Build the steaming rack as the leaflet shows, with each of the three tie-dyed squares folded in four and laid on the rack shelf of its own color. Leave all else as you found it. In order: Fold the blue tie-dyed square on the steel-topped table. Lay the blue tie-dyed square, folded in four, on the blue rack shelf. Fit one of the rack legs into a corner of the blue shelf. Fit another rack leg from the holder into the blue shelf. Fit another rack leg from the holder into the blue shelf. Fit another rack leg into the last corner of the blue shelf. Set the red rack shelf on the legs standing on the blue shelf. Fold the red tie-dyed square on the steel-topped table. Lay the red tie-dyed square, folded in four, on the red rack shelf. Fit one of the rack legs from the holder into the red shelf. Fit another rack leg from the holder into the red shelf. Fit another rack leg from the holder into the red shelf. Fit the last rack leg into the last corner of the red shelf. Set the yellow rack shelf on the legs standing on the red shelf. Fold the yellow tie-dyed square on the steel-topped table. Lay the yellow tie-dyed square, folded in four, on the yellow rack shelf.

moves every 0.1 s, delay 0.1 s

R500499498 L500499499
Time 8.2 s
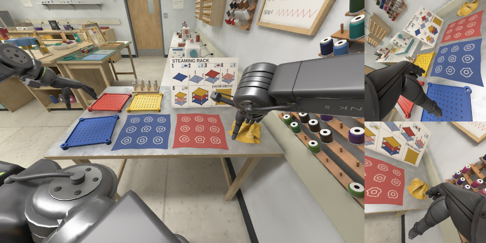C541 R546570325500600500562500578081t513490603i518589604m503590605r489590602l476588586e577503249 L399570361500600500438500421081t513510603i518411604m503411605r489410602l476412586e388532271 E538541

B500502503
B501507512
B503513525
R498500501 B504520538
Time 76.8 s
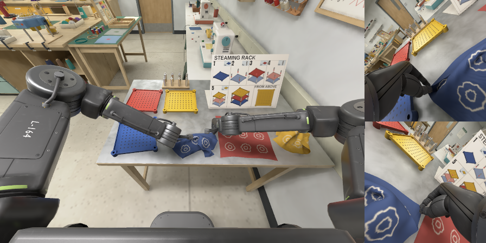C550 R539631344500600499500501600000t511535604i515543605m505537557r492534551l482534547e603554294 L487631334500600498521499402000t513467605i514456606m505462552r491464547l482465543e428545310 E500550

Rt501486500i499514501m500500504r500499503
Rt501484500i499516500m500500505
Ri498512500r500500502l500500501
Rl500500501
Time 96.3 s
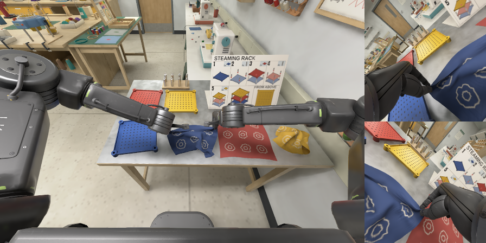C550 R537618343500600500500500600000t508532605i514542605m505538553r492536547l482535543e604548293 L484617338500600499510499401000t513467605i514456606m505462552r491464547l482465543e421536307 E500550

R496474502 L496474509501505500500
R496473503500499500500 L496473510500504499500
R496474504 L496474510500503499500
R497474505 L497474510500502500500
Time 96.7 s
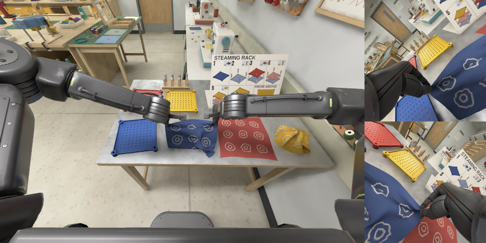C550 R536608344501600500500500600000t508532605i514542605m505538553r492536547l482535543e604543292 L483608342500600500505500400000t513467605i514456606m505462552r491464547l482465543e418529304 E500550

R497475506500499500500 L498475510500502500500
R498475507 L498474511500502500500e498487494
R498475508500499500500 L498474511500502500500e498487494
R498474509500499500500 L498474512501502500500e499488494
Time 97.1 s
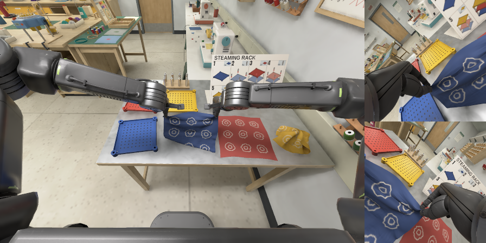C550 R535600346500600500499500600000t508532605i514542605m505538553r492536547l482535543e603539292 L482599345500600499502499400000t513467605i514456606m505462552r491464547l482465543e416525301 E500550

R499474510500499500500 L498475512501502500500
R499474511500499500500 L499475513500502500500
R499475512500499500500e495488501 L499475513500502500500
R499475513e495487501 L499475514500502500500
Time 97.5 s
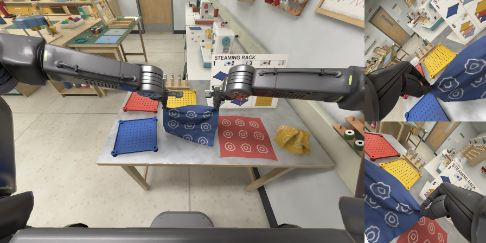C550 R535591350500600500498500600000t508532605i514542605m505538553r492536547l482535543e602535292 L482591350500600500500500400000t513467605i514456606m505462552r491464547l482465543e415521299 E500550

R499476513500499500500 L499476514500502500500
R500475514 L499476514500502500500
R500476514500499500500 L500476514501502500500
R500477514501499500500 L500477514501502500500
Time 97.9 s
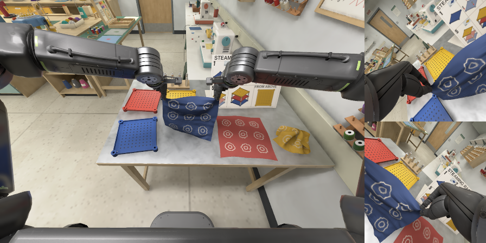C550 R535583355500600499497501600000t508532605i514542605m505538553r492536547l482535543e601531292 L481583355500600499497499400000t513467605i514456606m505462552r491464547l482465543e415519298 E500550

R500479513 L500480512
R500484510501499500500 L500484509
R500489507 L500489506500501500500
L500494503
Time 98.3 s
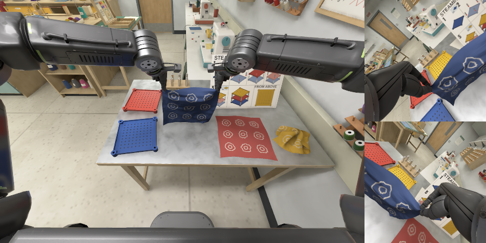C550 R535576360500600500496500600000t508532605i514542605m505538553r492536547l482535543e599529293 L482576360500600500496500400000t513467605i514456606m505462552r491464547l482465543e416517298 E500550

L500497501
R500498499
hold
hold
